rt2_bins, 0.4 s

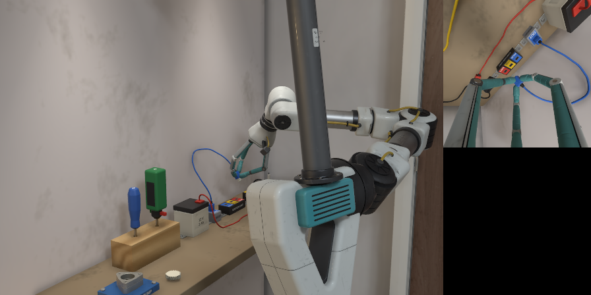R 648 -359 131, 57 7 -82, 72 43 54, 13, tips 0 -11 197, 14 5 198, -12 5 197. Base. Camera -611 755 590, 75 -62 -22, -64 -77 -2

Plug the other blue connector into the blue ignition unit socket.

0 138 144 107 164 87 115 255 128 128 128 128 128 128 128 128 128 128 128 128
